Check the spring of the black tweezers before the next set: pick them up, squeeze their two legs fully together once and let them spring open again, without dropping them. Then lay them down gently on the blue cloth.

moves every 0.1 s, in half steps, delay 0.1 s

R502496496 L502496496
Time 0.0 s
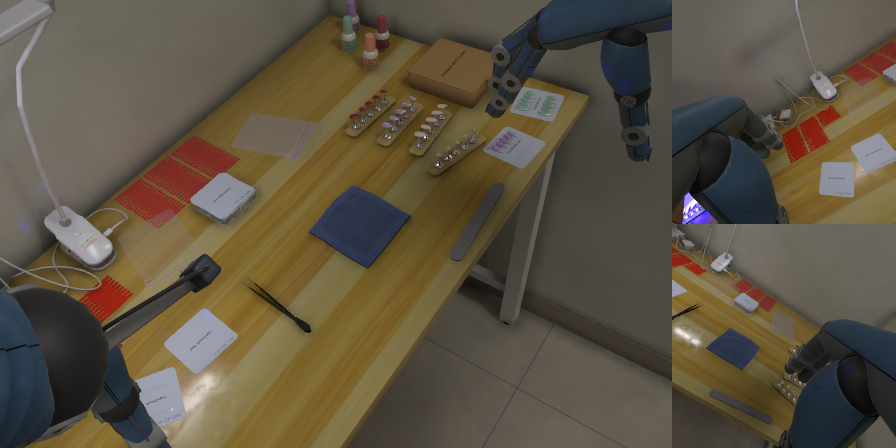C549 R562640406500600500419500559153t526483696i537667699m507668700r478668694e626473362 L427645319500600500581500441154t526517696i537333699m507332700r478331694e464495227

Ri499500500m500497500 L502498496
Ri496500500m500469498r500484502
R500496498i493500499m501431477r500434490
Ri492500499m503415440r502407454
Ri494501499m503440433r504422417
Rm503475454r504466428
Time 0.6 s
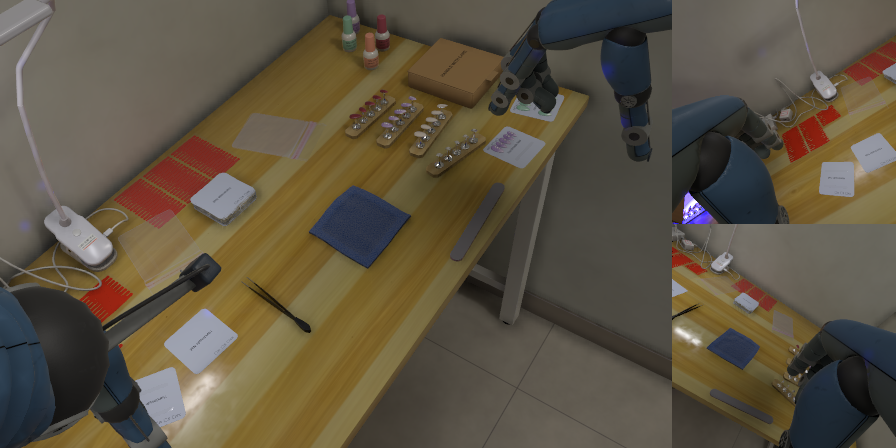C549 R562640406500600500419500559122t526483696i530667698m508595672r478599680e626473362 L427646319500600500581500441154t526517696i537333699m507332700r478331694e464495227

Ri499500500
Rm500498490r500501489
Rt500501500i500499500m500500493r500500497
R493496495500498500500t500509502i499491503
R483498490500494500500t500514502i499486502
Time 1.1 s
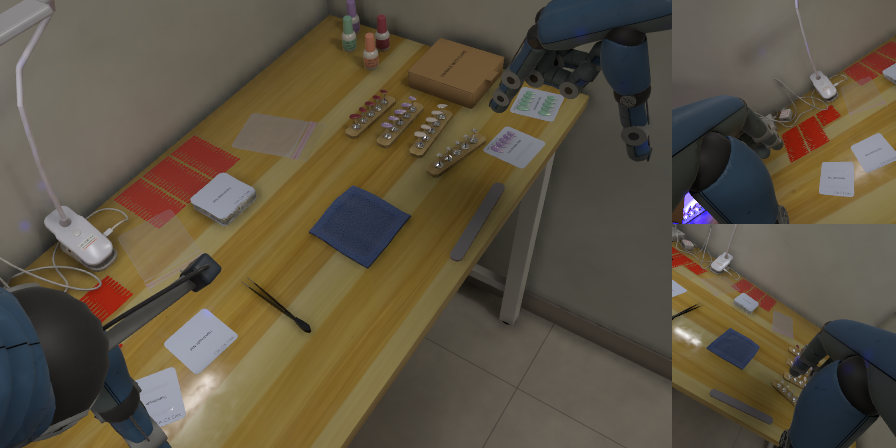C549 R562640406500600500419500559110t527482696i527667698m511569621r482565607e626474362 L427646319500600500581500441154t526517696i537333699m507332700r478331694e464495227

R460500482500486500500t500514501i500482501
R431504473500478500500i500488500
R402506464502470500500t500504500i500489500
R379510454502462500500i500487500
R366512449502456502500t500503498i500488500
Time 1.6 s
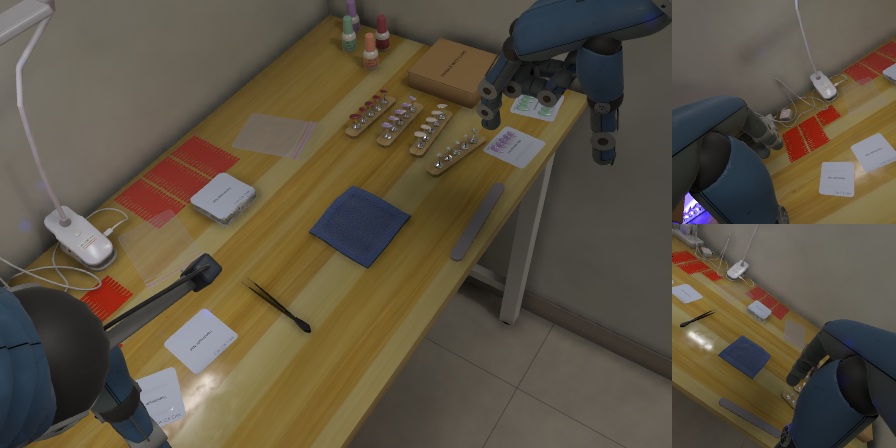C549 R553641403501600499414501551081t527500700i526645700m511570620r482565606e623476364 L427646319500600500581500441154t526517696i537333699m507332700r478331694e464495227

R360516446500454502500t500510500i500489500
R358518448500454504500t500512500i500488499
R358520448501454506500t500511500i500488495
R358522448501454506500t500510500i502488487
R362524448499456506500t500511500i504488481
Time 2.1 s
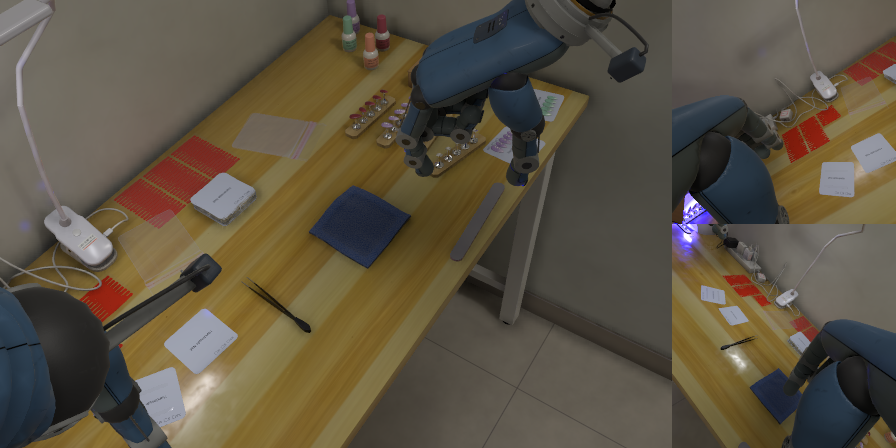C549 R526645394503600500402503522060t527511698i527623698m511570620r482565606e614486372 L427646319500600500581500441154t526517696i537333699m507332700r478331694e464494227

R364528452499456506500t500511500i503490485
R369532455499458508500t500510497i502490493e483658566
R371538457499458510500t501510491i501491498e457650551
R371546455499456510500t502511485i501494499e431644535
R370556451499456510500t502511481i501495500e412644523
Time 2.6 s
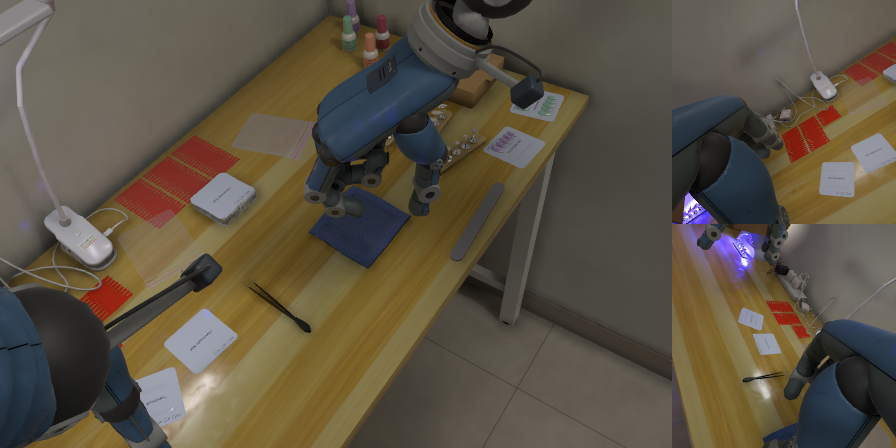C549 R499652385504600500401504491033t527528695i531605679m511570620r482565606e608510383 L427646320499600500581500441154t526517696i537333699m507332700r478331694e464494227

R372568451499454508500t501511486e399646510
R380580452499456508500t500509493i500498500
R395594456499456508500t501507499
R416604462499458508500t501506500
R441602472499464508500i500499500
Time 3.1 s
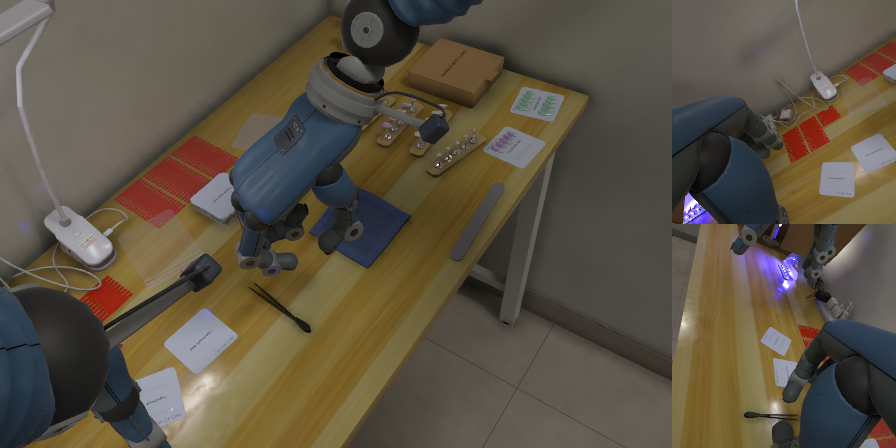C549 R474666377503600500409503460015t529545676i532601679m511570620r482565606e588535384 L427646319499600500581500441154t526517696i537333699m507332700r478331694e464494227

R464590482501472508500t500504499i500497499m500500498r500500498
R483568490501480506500t500499500i500499500m500500499r500500501
R493544493501488506500t500502499i501497499m500500498r500500499
R497524494t500501500i500501500m500500501r500500501
hold
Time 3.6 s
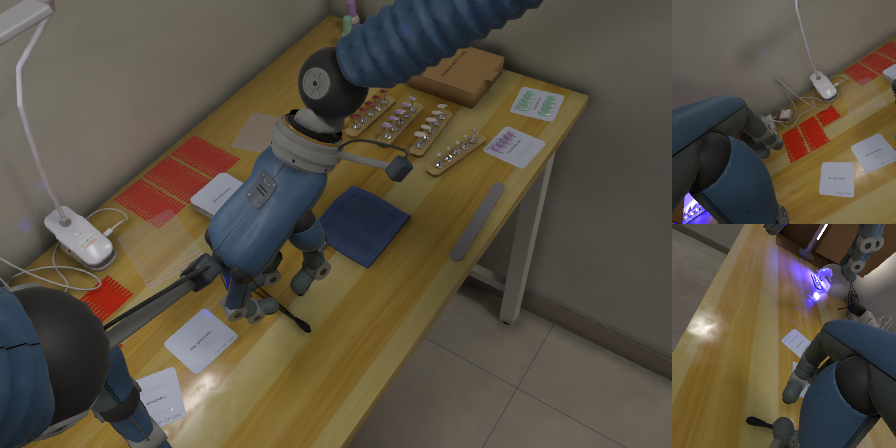C549 R466683373501600499418500442010t530548676i532599678m511570618r482565606e578557381 L427646320500600500581500441154t526517696i537333699m507332700r478331694e464494227

hold
R502496498
R502496498
hold
hold
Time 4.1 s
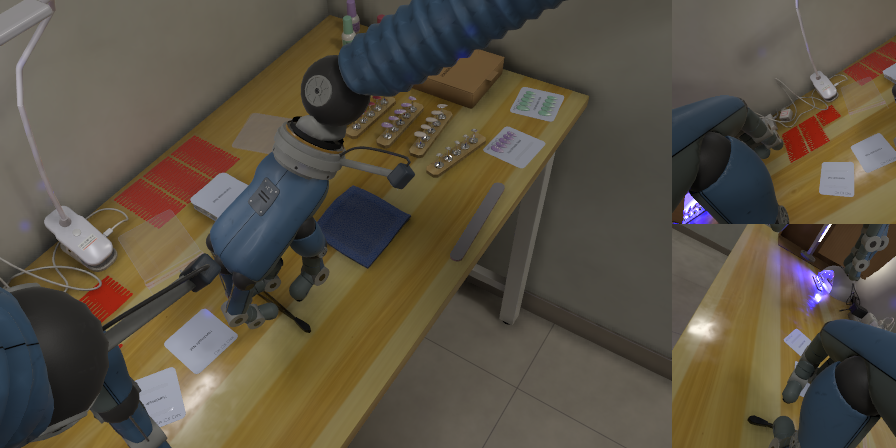C549 R465685373500600499419499442009t530550676i532600678m511570619r482565606e578558381 L427646319500600500581500441154t526517696i537333699m507332700r478331694e464494227

hold
R502492496
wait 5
R504498500
R506502499
R508506501502500498500
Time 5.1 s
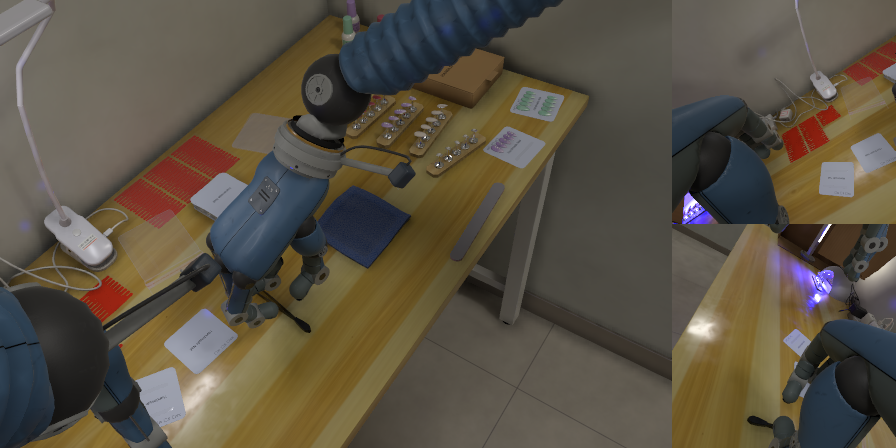C549 R465684373500600499419499442009t530550676i532600678m511570619r482565606e578558381 L427646320500600500581500441154t526517696i537333699m507332700r478331694e464494227

R510508503
R508508501
R508510501
R508510501
R506512499
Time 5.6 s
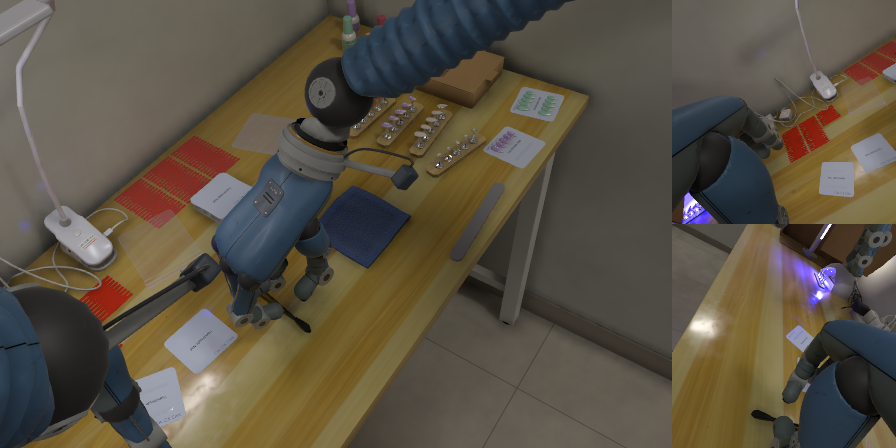C549 R467686374500600500419500442009t530550676i532600678m511570619r482565606e579559381 L427646319500600500581500441154t526517696i537333699m507332700r478331694e464494227

R504512498
R502512496
R502510496
R500510498
R502510498
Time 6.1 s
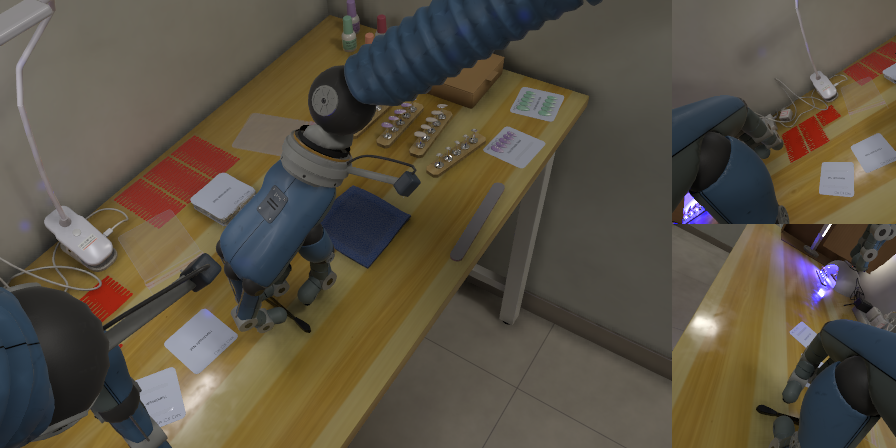C549 R467690374501600500419500442009t530550676i532600678m511570619r482565606e578561381 L427646319500600500581500441154t526517696i537333699m507332700r478331694e464494227

R502512498
R502512498
R502512498
R502510498
R502510496
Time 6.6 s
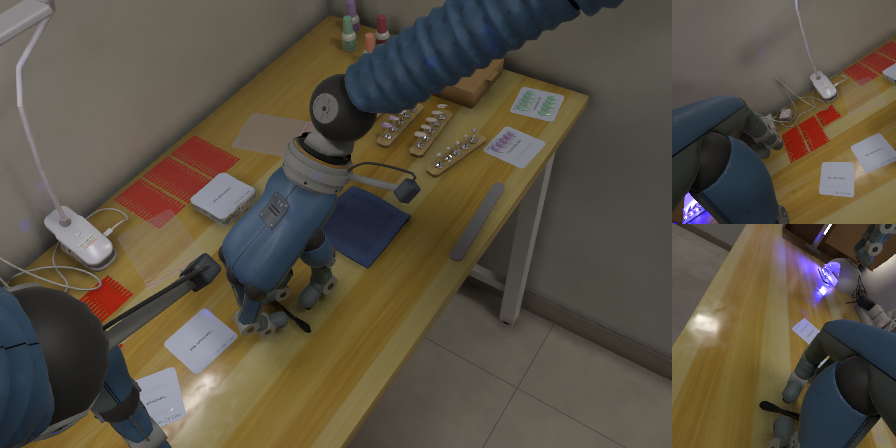C549 R468693374501600500419500441009t530550676i532600678m511570619r482565606e578563380 L427646319500600500581500441154t526517696i537333699m507332700r478331694e464494227

R500510496
R500508496
R502504498
R502496496i499502501
R502496498i499502502
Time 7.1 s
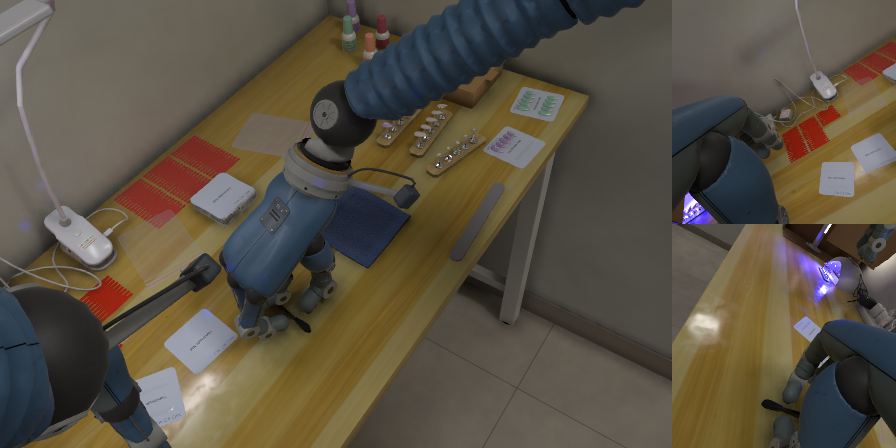C549 R467695374500600500419500442009t530550676i532599677m511570619r482565606e577565380 L427645319500600500581500441154t526517696i537333699m507332700r478331694e464494227

R502496498
R502496498i499502502
hold
Ri499502501
Ri500501501
R500498498t500505500i501495500
R494498497
Ri500495500
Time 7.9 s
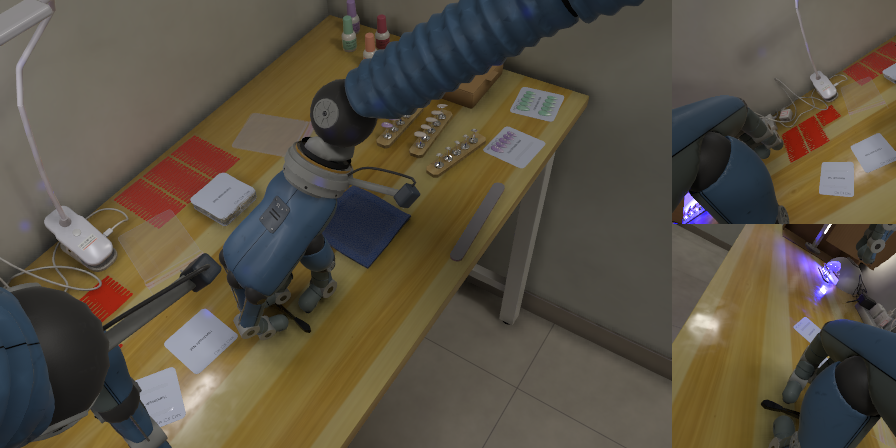C549 R467694374500600500419500442007t530551676i532599679m511570619r482565606e577565380 L427646319500600500581500441154t526517696i537333699m507332700r478331694e464494227

R495498494t499502500i500495500
Rt499502500i500496500
R500498496t500502500i501496500
Rt500503500i500496500
Rt500504500i500496500
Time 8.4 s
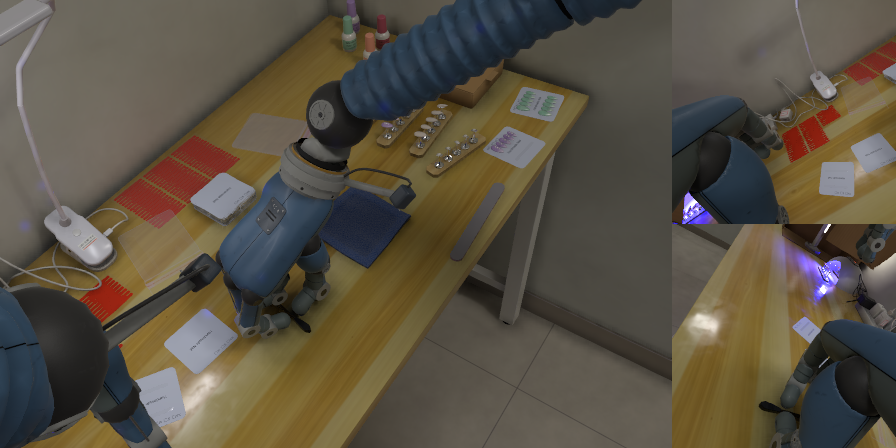C549 R466694374501600500419500442000t529556676i533591678m511570619r482565606e576565379 L427646319500600500581500441154t526517696i537333699m507332700r478331694e464494227

Rt500504500i500496501
Rt500504500i500496501
Rt500504500
Rt500504500
Rt500500499i500499499r500500499
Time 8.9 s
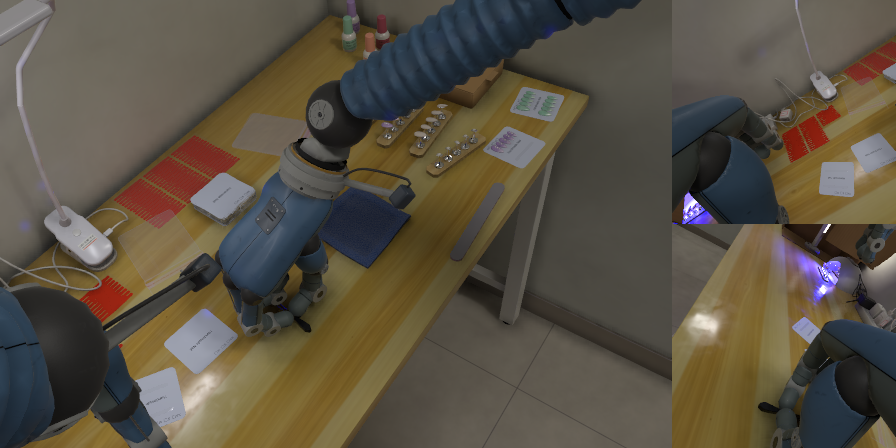C549 R466694374500600500419500442000t529561676i533585679m511570619r482565606e576565379 L427646319500600500581500441154t526517696i537333699m507332700r478331694e464494227

Rt501501498i501497498m500500496r500500496
Rm500499495r500500495
Rt500503499m500499495r500500495
Rm500500495r500500495 L502496496
Rm500500495r500500495
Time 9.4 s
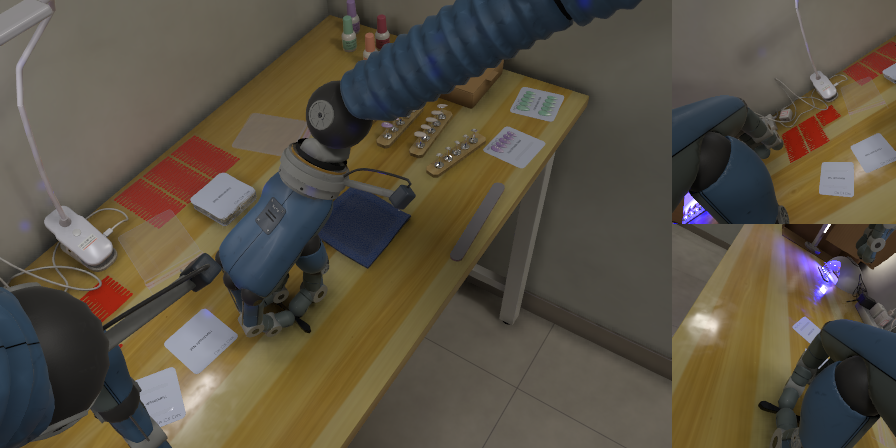C549 R466694374500600500419500442000t530561675i534585678m511569615r482565601e576565379 L427646320500600500581500441154t526517696i537333699m507332700r478331694e464494227

Rm500500495r500501496
Rm500500495r500501497
Rm500501496r500502497
R502492498
R502484498
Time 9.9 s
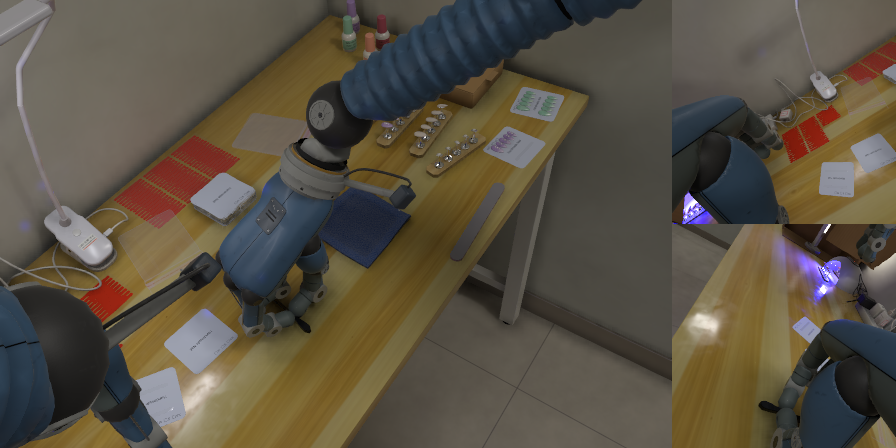C549 R466694374500600500419500442000t530561675i534585678m511570607r482566595e576565379 L427645320500600500581500441154t526517696i537333699m507332700r478331694e464494227

R502470498
R500452498
R500438498
R500430498m500501499
R502436498
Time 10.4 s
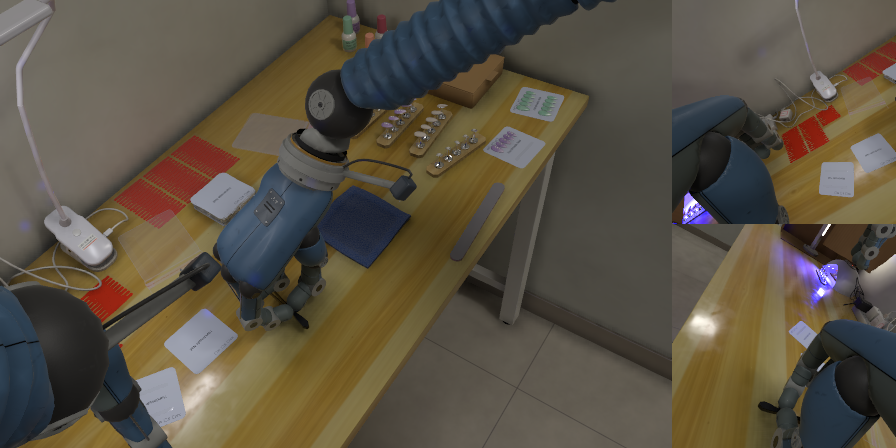C549 R466689374500600500419500442000t529562675i534585678m511570606r482567594e577561380 L427645320500600500581500441154t526517696i537333699m507332700r478331694e464494227

R502446498
R502462498
R502476496
hold
hold
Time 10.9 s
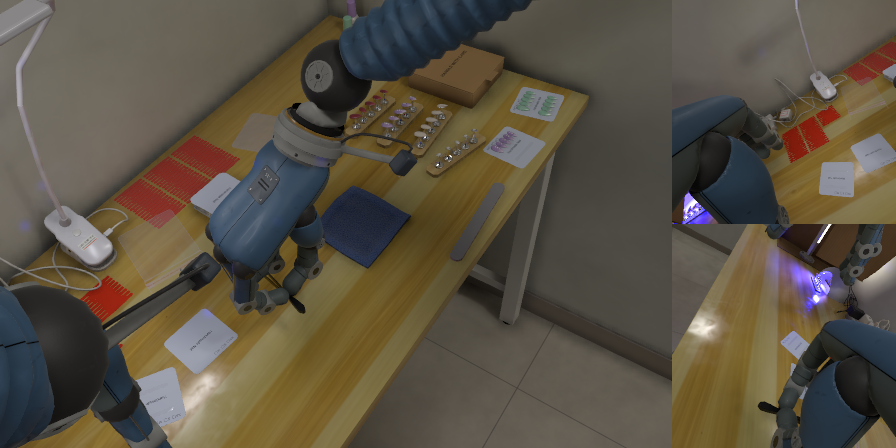C549 R466680374500600500419500442000t529562675i534585678m511571605r482567594e579554382 L427645320500600500581500441154t526517696i537333699m507332700r478331694e464494227

hold
hold
Rt501505498i500495498m500500501
Rt502508496i501492496
Rt502510496i502490496m500500498r500501498
hold
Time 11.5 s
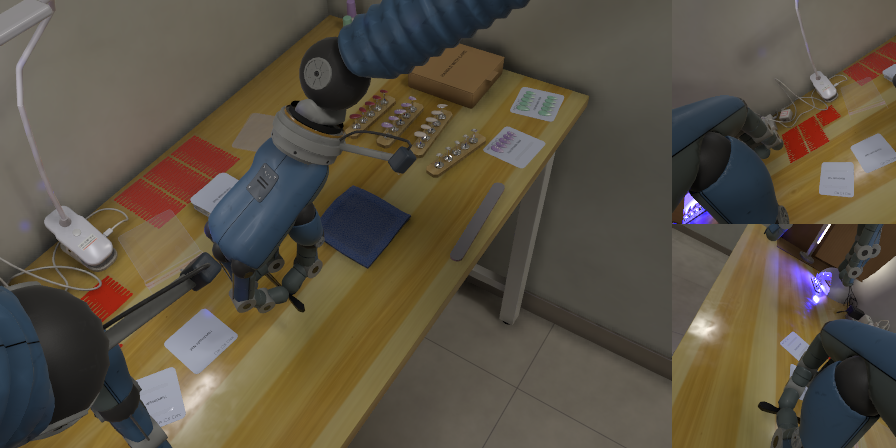C549 R466679374500600500419500442000t529562675i534584678m511571606r482567594e579553382 L427645320500600500581500441154t526517696i537333699m507332700r478331694e464494227

Rm500501497r499501497
Rt501511495i501490495m500501498
Rr500501499
hold
hold
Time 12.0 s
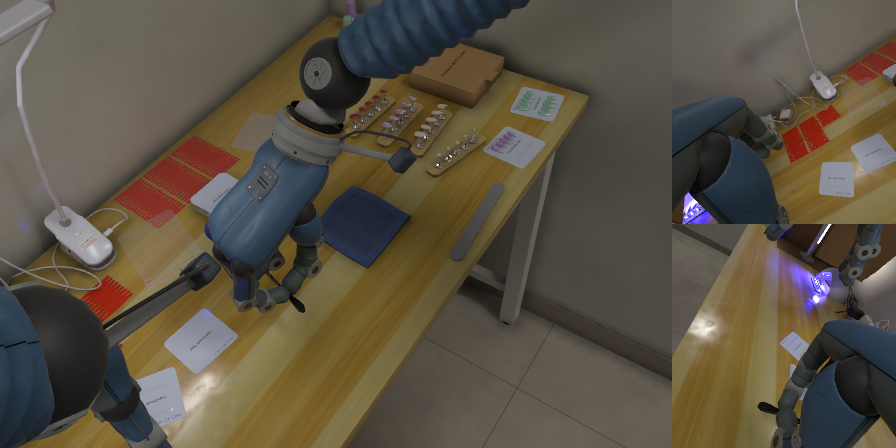C549 R466679374500600500419500442000t529562676i534583679m511572602r481569590e579553382 L427645320500600500581500441154t526517696i537333699m507332700r478331694e464494227

Rt502509496i502493496m500500499r500500499
Rt501507497i501494497
Rt501506498i501496498
Rt501504498i500497498
Rm500500501r500500501
Rt501503499i500498499m500499503r500499503
Rm500499504r500499504
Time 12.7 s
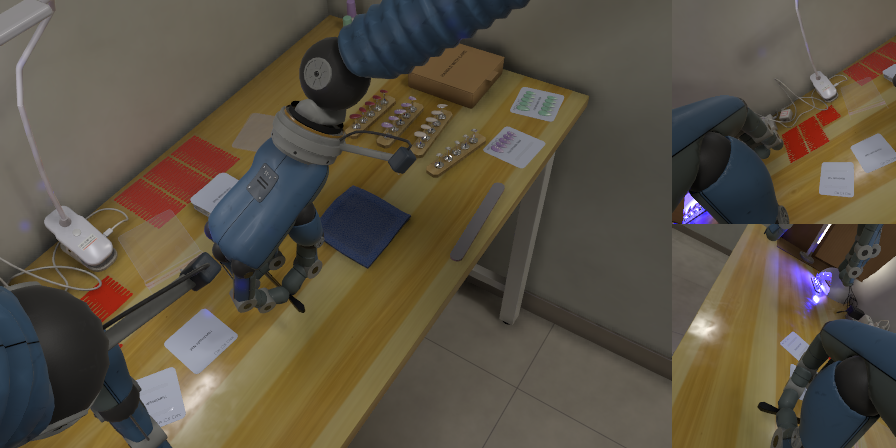C549 R466679374500600500419500442000t529562676i534584679m511572601r481569590e579553382 L427645320500600500581500441154t526517696i537333699m507332700r478331694e464494227

Rt500502499m500499505r500498504
Rm500499505r500499504
Rm500499504r500499504
Rm500500503r500499503
Rm500500503r500499502
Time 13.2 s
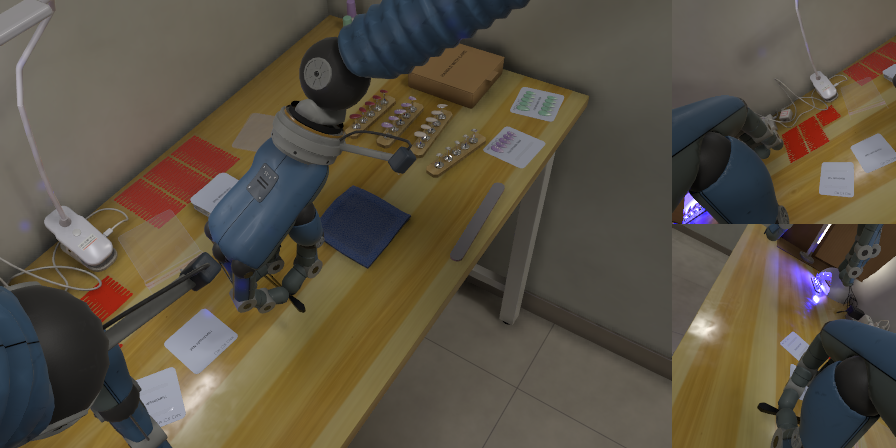C549 R466679374500600500419500442000t529562676i533584679m511570608r481567596e579553382 L427645320500600500581500441154t526517696i537333699m507332700r478331694e464494227

R502496498r500499502
R507496505502502500500m500500502
R514496515502508500500
R530494533500518500500m500500501r500500501
R546494552500528500500
R562494572500538500500m500500501
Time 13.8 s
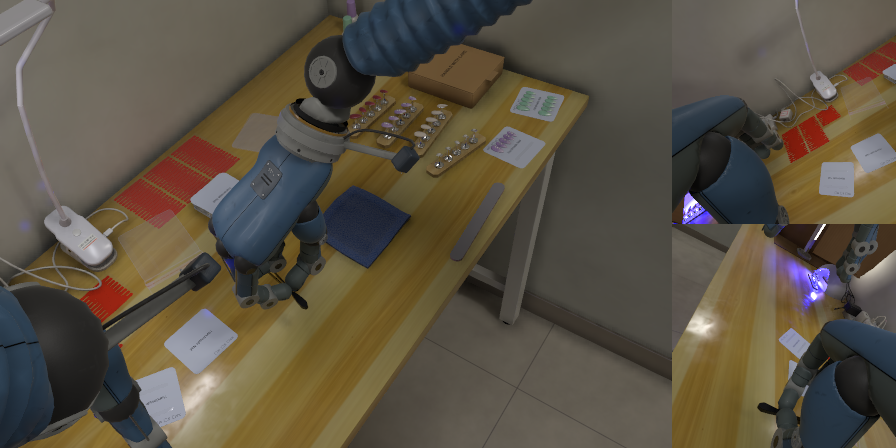C549 R468679376501600501417501445000t529562676i533584679m511570612r481565599e581552383 L427645320500600500581500441154t526517696i537333699m507332700r478331694e464494227

R569496585500544502500
R576502591500546500500
R578506593500548500500
R578516593500548500500
R573522589500548500500
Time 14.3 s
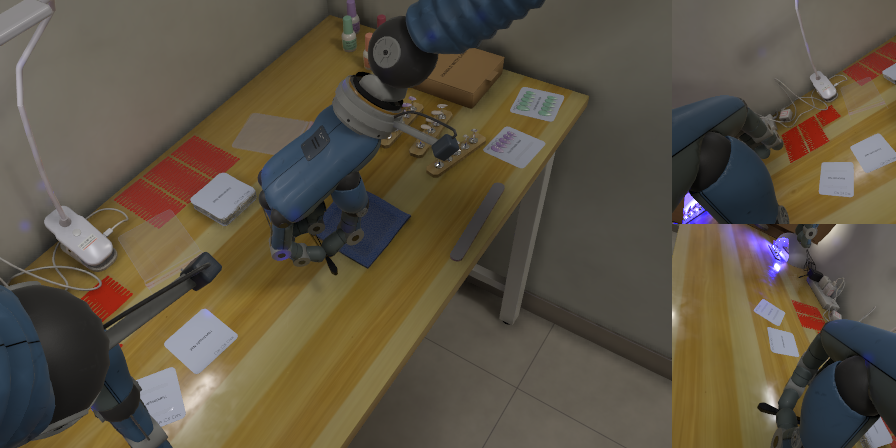C549 R481680392500600500404500471000t529562676i533584679m511570612r481565600e594546387 L427645320500600500581500441154t526517696i537333699m507332700r478331694e464494227

R564534574502542500500
R548538557502536498500
R532536533502526498500
R516530516502518498500
R507522505
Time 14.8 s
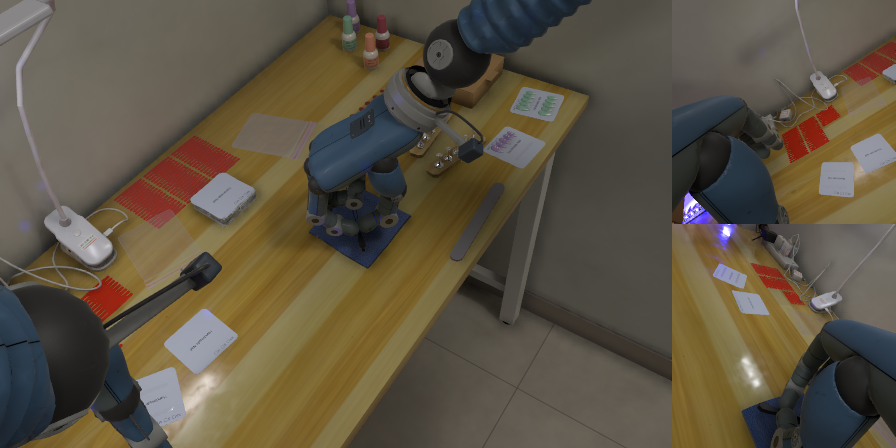C549 R492687407500600499400500499000t529562676i533584679m511570612r481565600e601545389 L427645320500600500581500441154t526517696i537333699m507332700r478331694e464494227

R502518500
R502514498
R500510496
R500506496502500500500
hold
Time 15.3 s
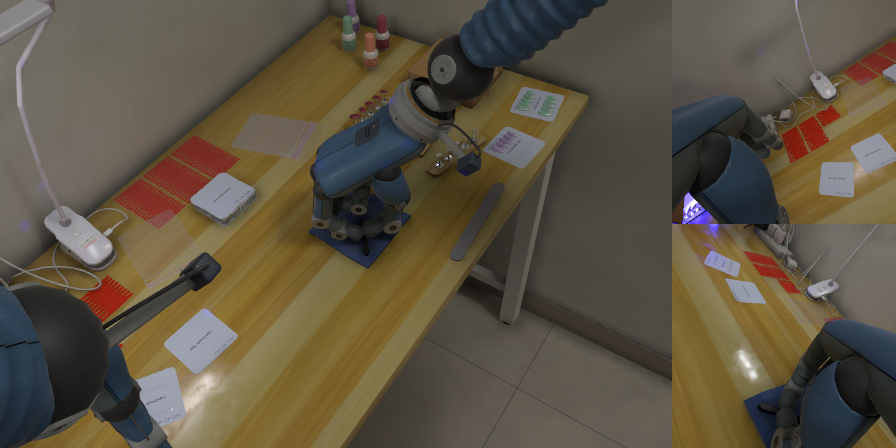C549 R493691408501600500400501503000t529562676i533584679m511570612r481565600e600547388 L427645320500600500581500441154t526517696i537333699m507332700r478331694e464494227

hold
hold
R502496496
hold
hold
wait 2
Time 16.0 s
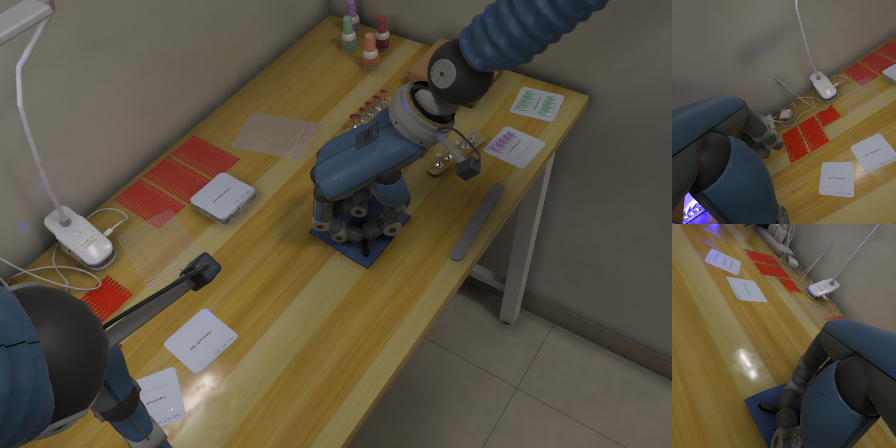C549 R493692408501600500400501503000t529562676i534584679m511570612r481565600e599548388 L427645320500600500581500441154t526517696i537333699m507332700r478331694e464494227

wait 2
Rt501501499i500501499m499500504r500500503
Rt501500500i500502500r500499505
Rt500494500i499507500
Rt500486502i498513500m500500504r500500503
Rt500485500i498513499r500500502
Rt500491500i498512499
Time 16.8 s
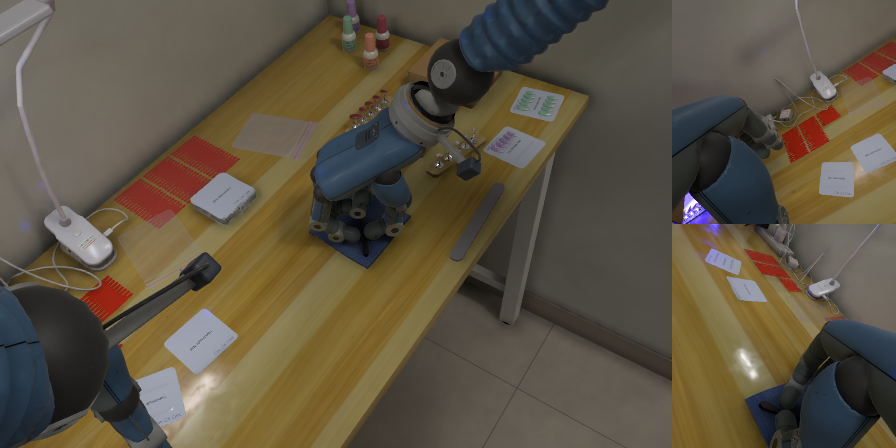C549 R493692408501600500400501503000t529556677i533592679m511570617r482565605e599548388 L427645320500600500581500441154t526517696i537333699m507332700r478331694e464494227

Ri499506500
hold
hold
Rm500501501
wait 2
R502490496
R502478496
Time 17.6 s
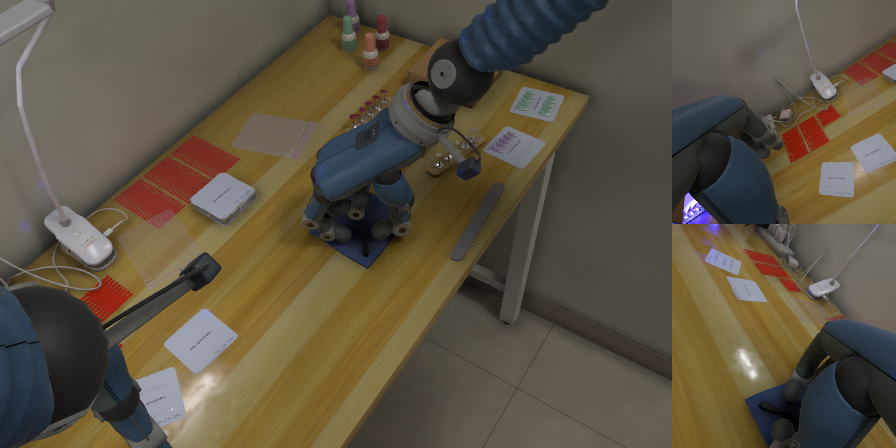C549 R493692408501600500400501503014t529547677i531603678m511570620r482565606e599548388 L427645320500600500581500441154t526517696i537333699m507332700r478331694e464494227

R502458496
R505434493
R513410487
R526390477
R541384468
